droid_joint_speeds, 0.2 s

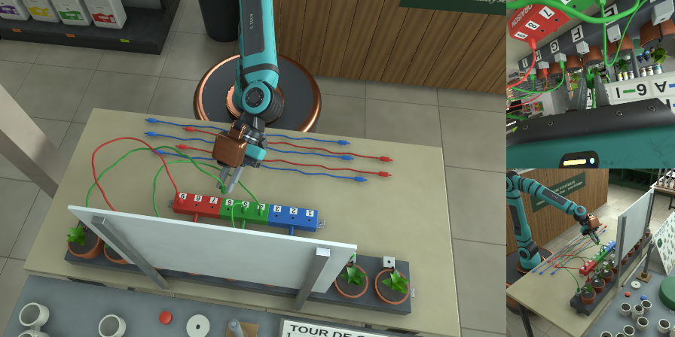R joints -13 -7 117 -65 30 79, 737 46 176, 82 -29 -50, 33 94 0, 15. Camera 1138 201 1023, -48 -10 -87, -17 99 -2

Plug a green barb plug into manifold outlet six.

[0.00, 0.00, 0.00, 0.00, 0.00, 0.00, 1.00]
